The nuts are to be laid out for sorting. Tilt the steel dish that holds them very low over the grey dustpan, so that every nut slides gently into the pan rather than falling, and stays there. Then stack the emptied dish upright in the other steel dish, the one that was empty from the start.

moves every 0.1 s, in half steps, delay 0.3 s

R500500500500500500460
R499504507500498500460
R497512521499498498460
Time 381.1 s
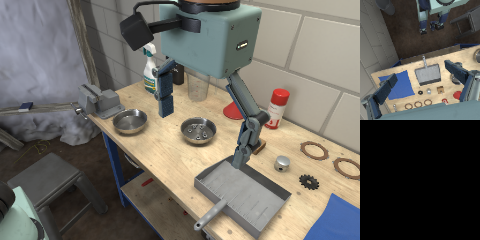C538 R508557312500600500432500574138e423507304

R496524545499494498460
R493536571498488496460
R491546585499484494460
R489548590499482494460
R489548590498480492460
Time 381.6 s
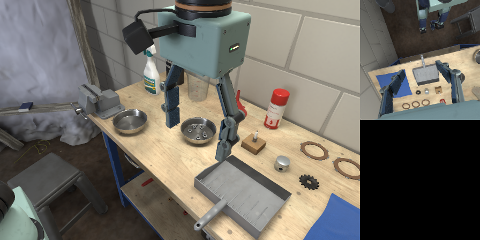C538 R507561318501600500430501571090e422507304

R490550592498478492469
R488550591498476492500
R488552591500474491500
R489554590499472489500
R488554591499472489500
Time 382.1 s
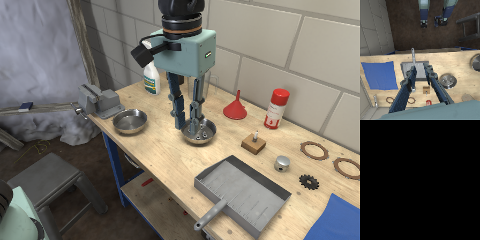C538 R505576346509600498417509555023e420507308

R489554589497472490500
R489556589497470490500
R489556589499470489500
R489556589499472489500
R488558587499472489500
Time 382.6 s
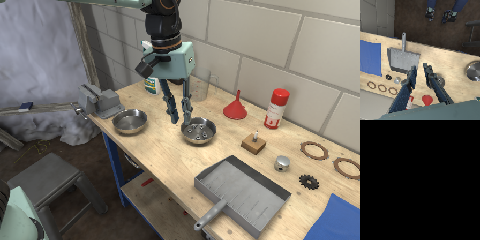C538 R502589368518598498407517533023e424508312

R490560588499472489500
R491560585500472491500
R491562585500474491500
R493566584498476492500
R493568584498476492500
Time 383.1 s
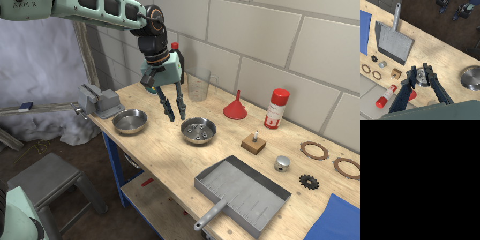C538 R500605392527596502404527507023e433511321

R498570580500478491500e539538554
R498572572501482493500
R504578565499484494500
R511580557500488496500
R513566538501494497500
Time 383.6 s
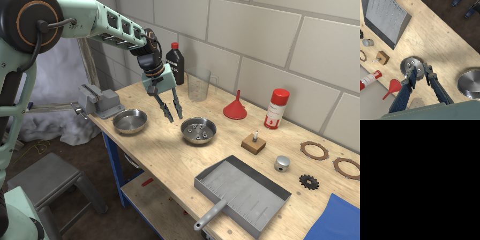C538 R498623414533594506407533486023e443520335

R513548518
R510526506
R505510502
hold
hold
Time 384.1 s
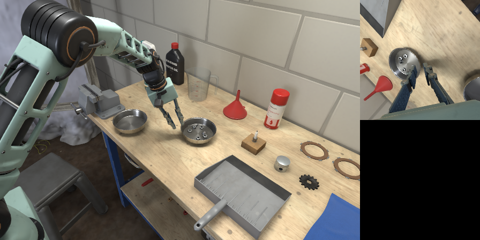C538 R500641425534594507409535479023e450531349

hold
hold
R505508497
R510520497
R515532499
R514536502
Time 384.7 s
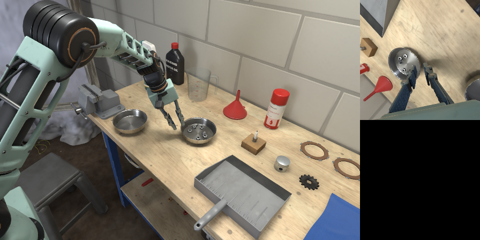C538 R501641425534594508409535479023e450532349

R513534503
R511528504
R508520503
R504512500
R502506499
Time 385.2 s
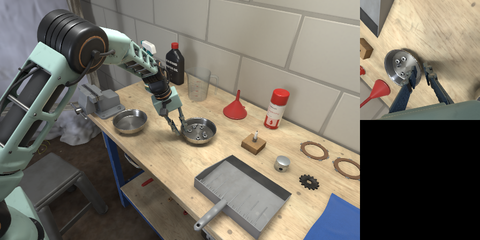C538 R504650425534594508409535479023e453536352

hold
hold
R498500501500500500477
hold
hold
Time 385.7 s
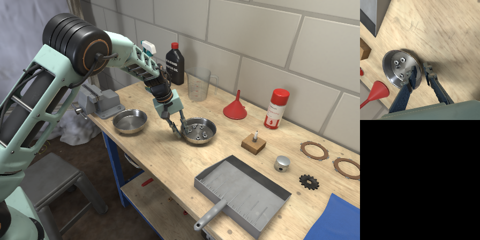C538 R505652426534594508409535479023e454538353

hold
hold
hold
hold
R500500500502500499500
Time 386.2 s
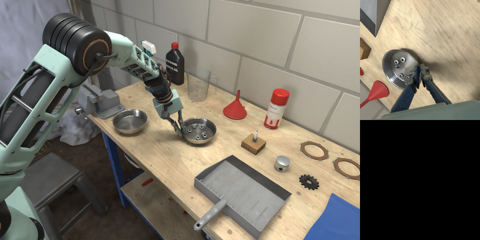C538 R505652426535594508409535479005e454538353

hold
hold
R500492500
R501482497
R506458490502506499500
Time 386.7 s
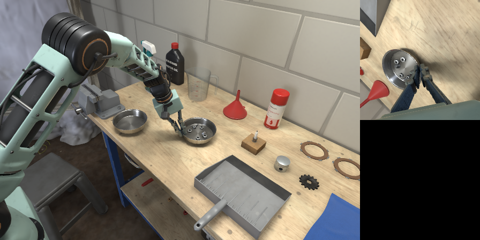C538 R505652426535593508409536479004e454538353

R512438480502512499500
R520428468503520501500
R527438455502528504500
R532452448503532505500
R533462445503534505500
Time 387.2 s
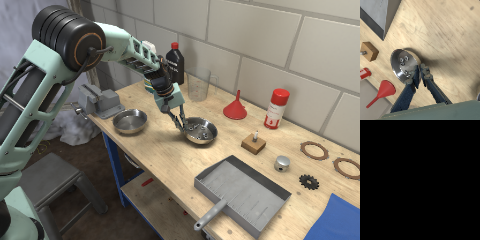C538 R507642423535594507408535485008e453534349

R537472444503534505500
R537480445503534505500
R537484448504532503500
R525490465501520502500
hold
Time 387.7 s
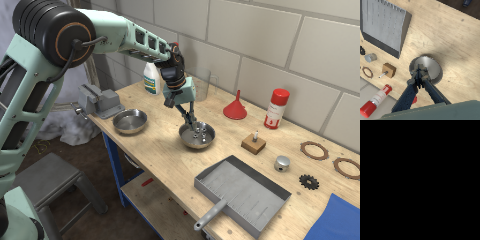C538 R517631407531595500406530518000e452528340

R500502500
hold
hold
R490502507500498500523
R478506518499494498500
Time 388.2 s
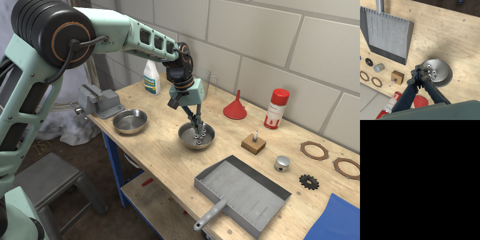C538 R520630402530596498408529526000e453527339

R459510534498486496500
R446512545496480496500
R438512549496476496500
R436516550495472494500
R441524548495474494500
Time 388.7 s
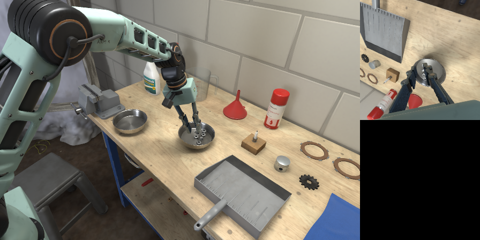C538 R513631408531595499407531519023e451527340

R451536545496478496500
R472536530497486499500
R493528513500494500500
R502516504
hold
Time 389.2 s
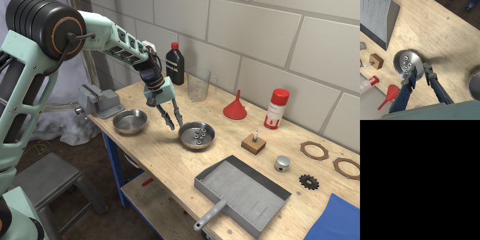C538 R498638420536593501407536496023e446528348

hold
hold
hold
R504510500
R509524500
R512536501
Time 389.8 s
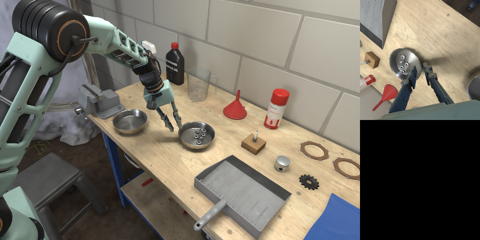C538 R498641421536593502407536495023e446530350

R513540503
R514536502
R513532500
R509522500
R504514500
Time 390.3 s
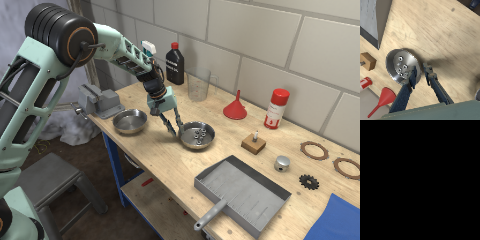C538 R501649422536593502407536495023e449533353

hold
hold
R499500498500500500477
hold
R500500500
hold
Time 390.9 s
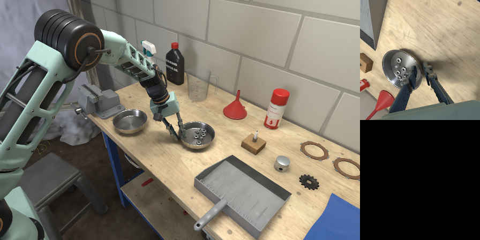C538 R503653422536593502407536495023e450536355

hold
hold
hold
hold
R499492498
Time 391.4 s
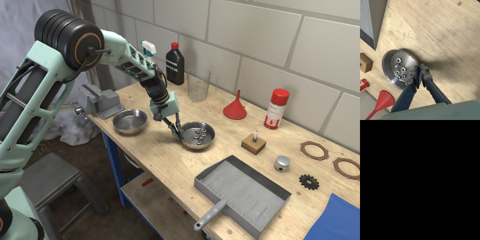C538 R503653422536593502407536495005e450536355

R501482497
R508458494502504499500
R515438486502510499500
R524428468503518501500
R536428455504526503500
R545440444505530502500
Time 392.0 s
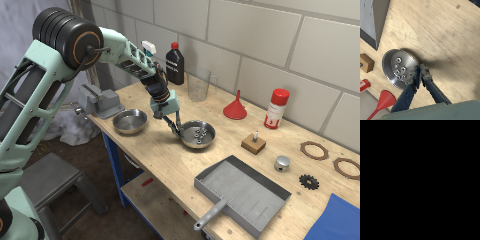C538 R503649421535594502406535496004e450535353

R550456439505532502500e510482462
R552468434504532503500
R555474432504534504500
R557482431504532504500
R558488428504530503500
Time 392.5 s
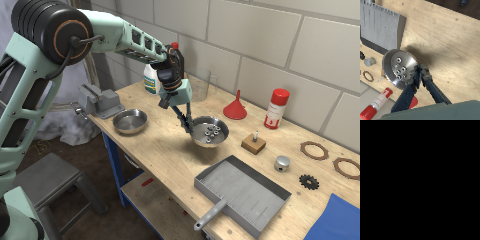C538 R513633408531595498407531520004e451528342

R553498431503526501500
R549502437502522499500
R532508457501514497500
R519510475499508498500
R504506491
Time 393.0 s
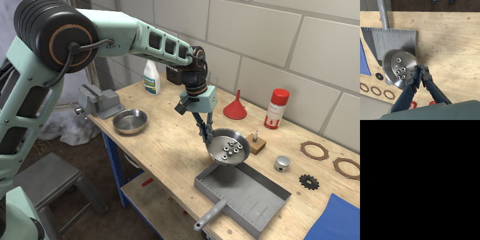C538 R529629387524597494416524549004e457527333

hold
R500496500
hold
hold
hold
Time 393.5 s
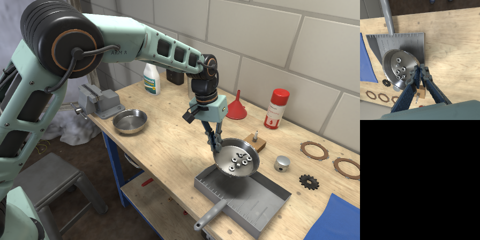C538 R533632382524597493419524554004e458528332

R500500500505500502500
R499502498512500505500
R503504492521500510500
R503504492527500513500
R505502488530500516500
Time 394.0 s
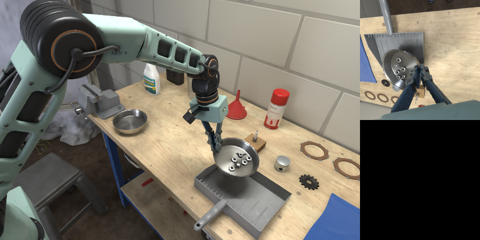C538 R533632383522597496419521554004e458528332

R506502486531500518500
R507498483531500518500
R509494482531500518500
R512490479532502515500
R514488475532502515500
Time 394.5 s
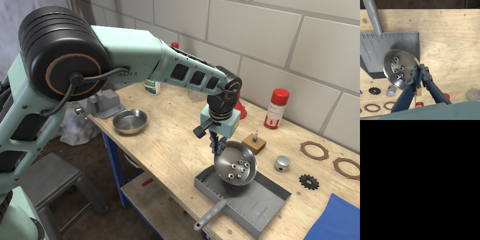C538 R534633380507597523417493556004e464528318

R513486473533500517500
R515484472533500517500
R517484471533500517500
R516484470533500517500
R517486467530500516500
